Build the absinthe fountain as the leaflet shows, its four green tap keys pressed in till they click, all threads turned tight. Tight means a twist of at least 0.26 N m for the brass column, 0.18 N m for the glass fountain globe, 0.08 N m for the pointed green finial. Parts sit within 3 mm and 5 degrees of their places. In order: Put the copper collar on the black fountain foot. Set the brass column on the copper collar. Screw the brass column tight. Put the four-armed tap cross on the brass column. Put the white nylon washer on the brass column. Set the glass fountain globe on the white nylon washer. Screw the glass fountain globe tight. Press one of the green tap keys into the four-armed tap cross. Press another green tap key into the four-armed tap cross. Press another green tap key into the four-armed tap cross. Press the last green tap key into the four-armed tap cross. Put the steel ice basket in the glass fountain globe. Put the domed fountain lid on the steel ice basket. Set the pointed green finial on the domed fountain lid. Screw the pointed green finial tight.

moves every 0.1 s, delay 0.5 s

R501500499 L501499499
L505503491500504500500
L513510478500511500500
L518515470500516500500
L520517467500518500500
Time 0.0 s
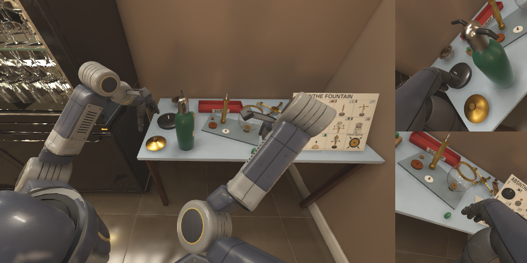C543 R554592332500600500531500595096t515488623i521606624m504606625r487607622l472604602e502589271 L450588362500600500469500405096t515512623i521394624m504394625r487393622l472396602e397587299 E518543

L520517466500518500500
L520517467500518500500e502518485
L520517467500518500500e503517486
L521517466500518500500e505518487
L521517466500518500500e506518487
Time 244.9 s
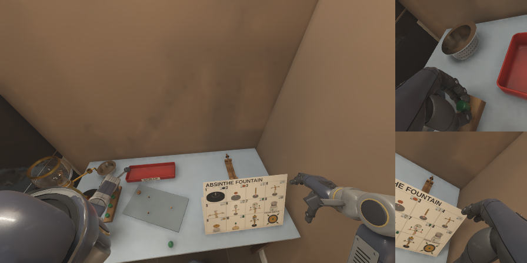C543 R581620297500600500512500599096t515488623i521606624m504606625r487607622l472604602e575632229 L372716354500600500583500445012t515468625i524442625m507440626r490460562l479460556e414622275 E518543

E631512
Lt502479493r499499499l500499498 E622511
E598509
E564506
R499500499 Lr500499499
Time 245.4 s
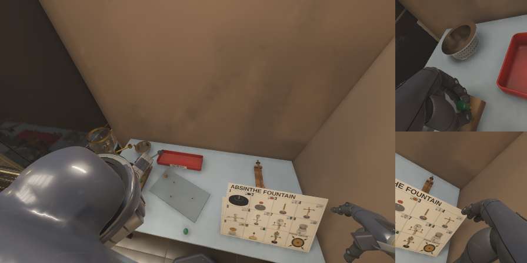C545 R598619271500600500539500592096t515488623i521606624m504606625r487607622l472604602e573631207 L413715384500600500564500424012t515468625i524442625m506440626r490460558l479459553e431622297 E534544

hold
hold
hold
hold
hold
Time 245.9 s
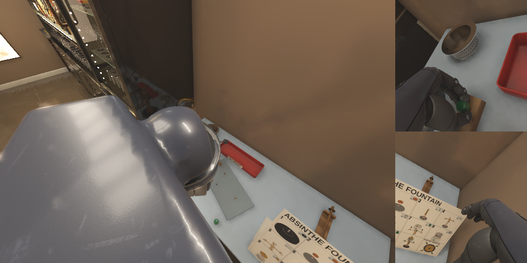C548 R604618204500600500586500552096t515488623i521606624m504606625r487607622l472604602e546630167 L521714405500600500507500400012t515468625i524442625m506441626r490458557l478458551e484621324 E570547

L499491499e492499500
L500482498
L501476497500498500500
L503472494500496500500
L506465490500494500500t503477492m500512494r500499500
L508460486500492500500t503475490i497511496m499514493e491504490
L509456484500491500500t503472488i497513495m499515492e494503492
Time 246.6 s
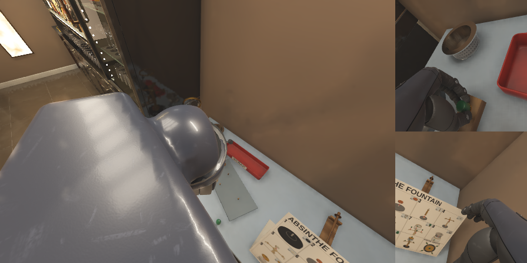C548 R603618201500600500587500549096t515488623i521606624m504606625r487607622l472604602e544630166 L526713404500600500505500400012t515468625i524442625m506441626r490458556l478458550e485620324 E571548

L510453483500490500500t503471488e498503495
L511452482500491500500e501501498
L511452482500492500500e503499502
L509452483499492500500e504498506
L507451483499493500500e505497509
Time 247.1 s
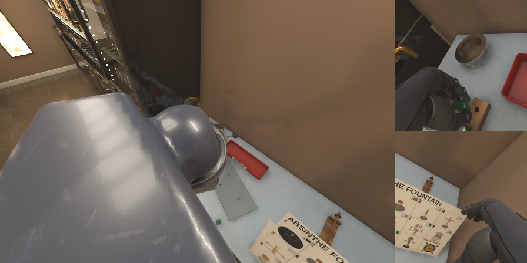C548 R603618202500600500587500549096t515488623i521606624m504606625r487607622l472604602e545630166 L528696400500600500514500401012t516468625i524442625m506441626r490457556l478458550e479623319 E571548

L501451485500494501500e502495509
L493451487500495501500e499494509
L484453490499496500500e495494508
L474457494499497500500e490494506
L465463499
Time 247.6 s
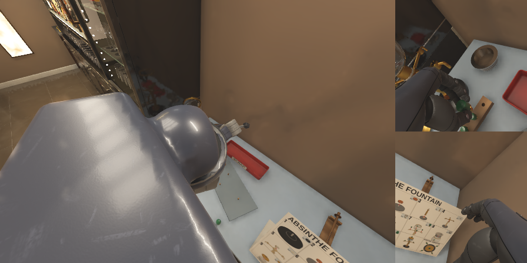C548 R603618202500600500587500549096t515488623i521606624m504606625r487607622l472604602e544630166 L534669391500600500530500405011t516467624i524442625m506441626r490457556l478458550e478624317 E571548

L459469503
L455476506500501500500t502475490i497512495m500514493e489503489
L453481508500502500500t501480493i498510497m500512495e498509482
L452485510500503500500t501478492i498511496m500512494e504511482
L451487510500505500500t501475491i498512496m499514494e506509486
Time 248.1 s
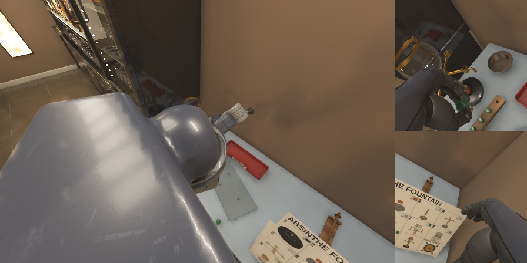C548 R603618202500600500587500549096t515488623i521606624m504606625r487607622l472604602e544630166 L530646385500600500539500408011t516467624i524442625m506441626r490457556l478458550e476621321 E571548

L450488510500506501500t502473489i497513495m499515493e505507490
L450488510501507501500t502471488i497514494m499516492e505503496
L450489511500509500500m499516492e504501501
L450489511500510500500i497513495e503497507
L451490513501511501500e501494512
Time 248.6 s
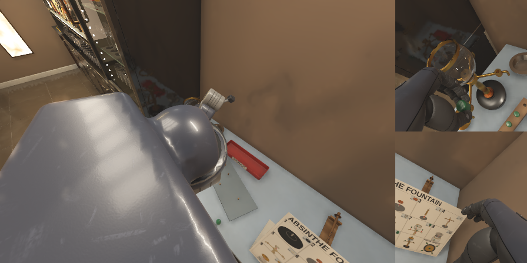C548 R603618202500600500587500549096t515488623i521606624m504606625r487607622l472604602e545630166 L503631389500600500536500407012t516468624i524442626m507440626r490457556l478458550e472624314 E571548

L451493515501512501500e500492517
L454499520500513500500e500489521
L460506524500514500500e501486524
L477518529501515501500e506488521
L495529532501515501500e505491515
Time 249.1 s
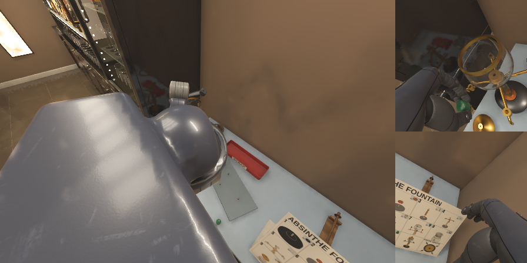C548 R603618202500600500587500549096t515488623i521606624m504606625r487607622l472604602e545630166 L476625396501600500522500402012t515468624i525443625m507440626r490457556l478458550e474625313 E571548

L511535530501516501500
L519536526501516501500
L519533521500515501500
L516529517501513500500
L511527511501510500500
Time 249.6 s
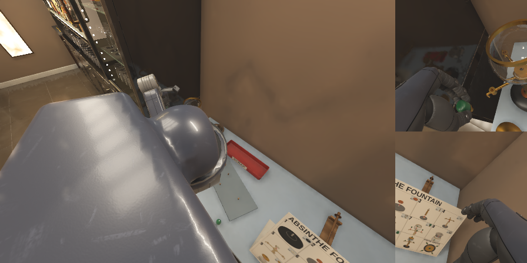C548 R604618202500600500587500549096t515488623i521606624m504606625r487607622l472604602e545630166 L455627409501600500496500400012t515468624i524442625m507440626r490457556l478458550e476618324 E571548

L506523506501506501500
L503513502500503500500t503475490i497511496m498515493
L501504499500501500500t503477491i498510496m498513493
Lt502479493i498509497m499512494
Lt502480493
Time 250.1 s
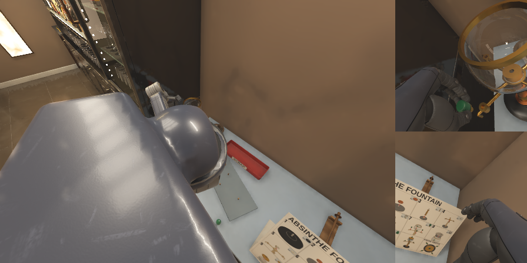C548 R603618201500600500587500549096t515488623i521606624m504606625r487607622l472604602e545630166 L463646423500600500468500405012t515468624i524442625m507440626r490457556l478458550e476614330 E571548

hold
hold
hold
hold
hold
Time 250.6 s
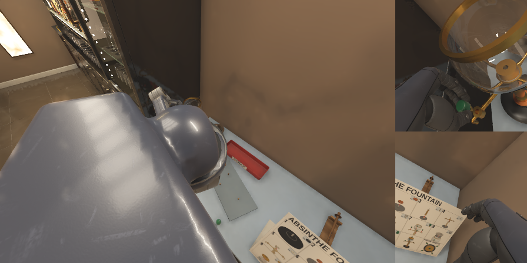C548 R603618201500600500587500549096t515488623i521606624m504606625r487607622l472604602e545630166 L465653425500600500462500408012t516468624i524442626m506441626r490457556l478458550e476613330 E571548

L500506498
L500513498
L500510498
L500503499
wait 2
L499501498
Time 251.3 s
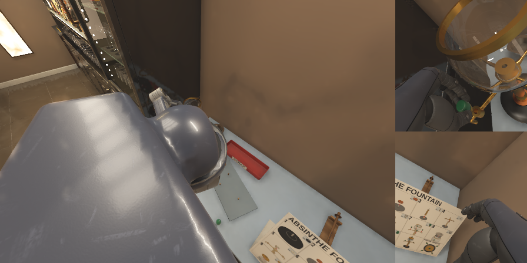C548 R603618201500600500587500549096t515488623i521606624m504606625r487607622l472604602e545630166 L465655425500600500462500407012t516468624i524441626m506441626r490457556l478458550e476614330 E571548

L498503499t500479493
L499504499
L499502499
L500502498
L499502498
hold
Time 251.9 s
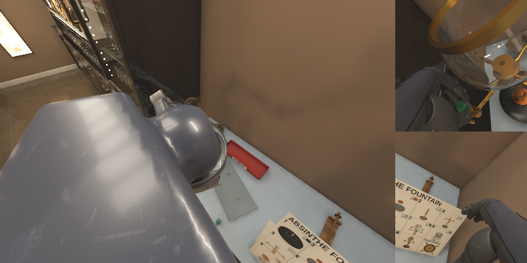C548 R603618201500600500587500549096t515488623i521606624m504606625r487607622l472604602e545630166 L465657425500600500462500407012t516468624i524441626m506441626r490457556l478458550e477614330 E571548

hold
hold
L499502499
L499506499
L500507499
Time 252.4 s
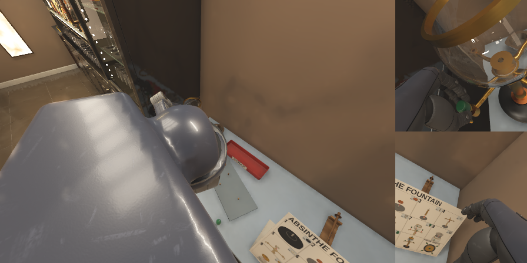C548 R603618201500600500587500549096t515488623i521606624m504606625r487607622l472604602e545630166 L465659425500600500462500407012t516468625i524442626m506441626r490457556l478458550e477614329 E571548

L500506499
L499505499
L499507499t502476491i498510496m499513494
Lt502473489i498512495m499514493
L499506499t502471488i497513495m499515493
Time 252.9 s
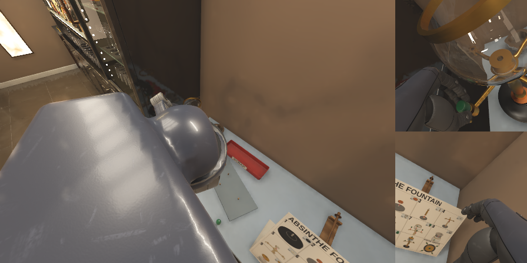C548 R603618201500600500587500549096t515488623i521606624m504606625r487607622l472604602e545630166 L465661425500600500462500407012t516468625i524442626m507441626r490457556l478458550e477614330 E571548

Li497512495
hold
hold
L499504499
L499501499
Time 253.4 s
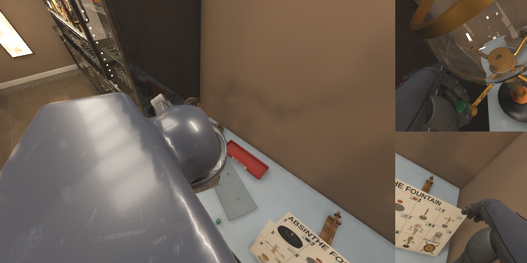C548 R603618202500600500587500549096t515488623i521606624m504606625r487607622l472604602e545630167 L465662426500600501462500407011t516468624i524443625m507441625r490457556l478458550e477614330 E571548

L499499499
L499497499
hold
Lt501474490i498511496m499514494
Lt502472489i497512496m499514493
Lt502471488i497512495m499515492
Lt501478492i498510497m499512495
L499498499t500492498i500503499m500504499
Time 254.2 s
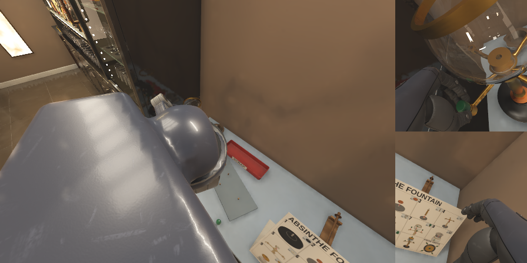C548 R603618202500600500587500549096t515488623i521606624m504606625r487607622l472604602e545630166 L465662425500600500462500407012t516468624i524442625m507441626r490457556l478458550e477615329 E571548

L499499499t500501500i500499500m500499500
Lt500502500i500498500m500498500
Lt500503500i500497500m500497500
Lt500503500i500496500m500496500
L499498499t499510499i499487499m500489499r500502503l500502504
L500490498t499507499i499489499r500503504l500501503
L500481498t499505500i499493500r500500505l501502505
L500477498t500501500r500501503l501501503
L499478499r500500502
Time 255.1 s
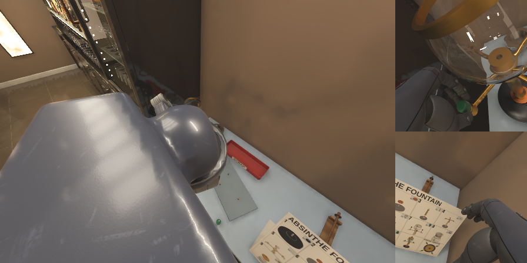C548 R603618201500600500587500549096t515488623i521606624m504606625r487607622l472604602e545630166 L465662425500600500462500407018t516471625i525439626m507438626r490457556l478458550e477615329 E571548

L499486499r500500502l500500502
Lr500500502
Lr500500502l500500502
Lr500500502l500500502
L499497497t500502500i500498500m500498500r500500502
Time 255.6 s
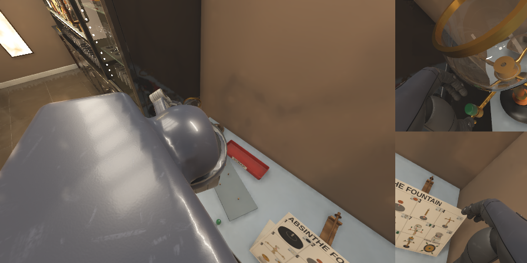C548 R603618201500600500587500549096t515488623i521606624m504606625r487607622l472604602e545630166 L465654425500600500462500407037t515479624i524428626m507427625r490459562l479461556e477614330 E571548

L494484491500495500500l501500501
L488471484500490500500r500501501
L485462478500488500500
L486458475500487500500
L491458471500486499500
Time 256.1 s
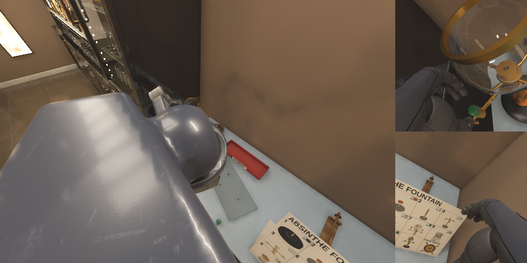C548 R603618202500600500587500549096t515488623i521606624m504606625r487607622l472604602e545630166 L465652425500600500462500407037t515479624i524428626m507427625r490459565l478461559e477613331 E571548

L499461468500486499500
L512468466499487500500
L524478464499488500500
L535490466499488500500e515515479
L541500470499489500500e516516476
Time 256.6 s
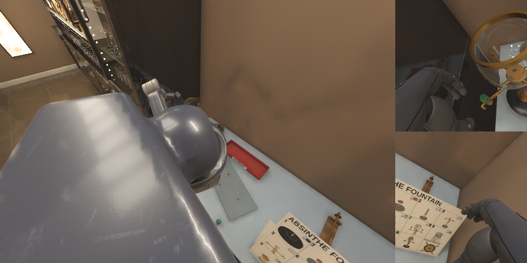C548 R603618201500600500587500549096t515488623i521606624m504606625r487607622l472604602e545630166 L459634415500600501482501402040t515481624i524426626m507425625r490460566l479461559e477617327 E571548

L543508474499490500500
L544513477499490500500
L544515479500491500500
L544517480500492499500
L543520481500493499500
